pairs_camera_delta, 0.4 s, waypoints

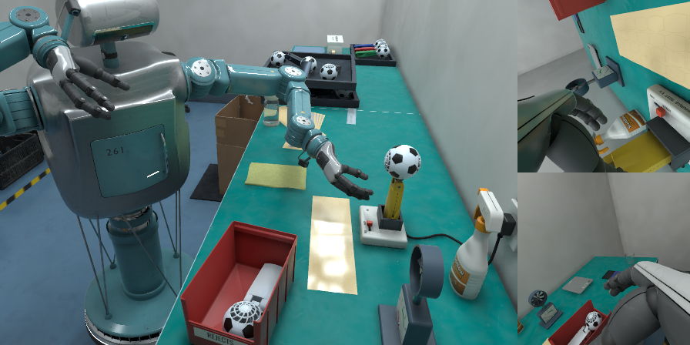R -265 -141 713, 83 46 32, 4 53 -85, 96, tips 15 -12 123, 21 106 124, 4 106 125. L 263 32 958, 91 40 4, 18 -50 85, 72, tips 15 -3 125, 21 -90 125, 4 -90 125. Camera 649, 0 -86 -51

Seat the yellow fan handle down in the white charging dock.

R: position x=+0 y=+0 z=+0 | L: position x=-34 y=-25 z=-8 rotation rx=+1.4 ry=-3.5 rz=+6.1 grip=+1 thumb thumb_x=+0 thumb_y=-1 thumb_z=+0 index index_x=+0 index_y=+1 index_z=+0 middle middle_x=+0 middle_y=+0 middle_z=+0
